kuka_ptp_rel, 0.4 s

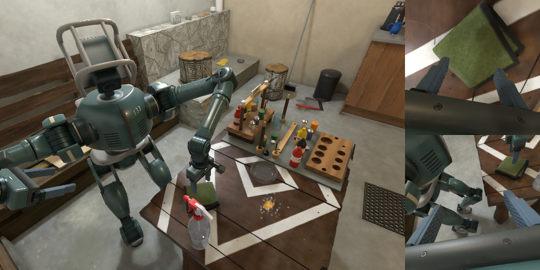R joints 131 76 -105 101 -20 96 -66, 325 -257 340, -25 79 -56, 96 30 -1, 92. L joints 122 33 -127 111 -70 66 -105, 417 146 84, -1 0 -100, 18 -98 -1, 70. Torso joints 241. Base. Camera 864 -181 784, -62 47 -63, 62 78 -3

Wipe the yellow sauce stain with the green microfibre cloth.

R: PTP_REL {A1 0.11, A2 -0.10, A3 0.17, A4 -0.25, A5 0.00, A6 0.32, A7 -0.07}
L: PTP_REL {A1 -1.90, A2 0.10, A3 0.18, A4 -0.01, A5 -1.85, A6 -0.59, A7 0.76}
SET_torso({t1 -0.9})
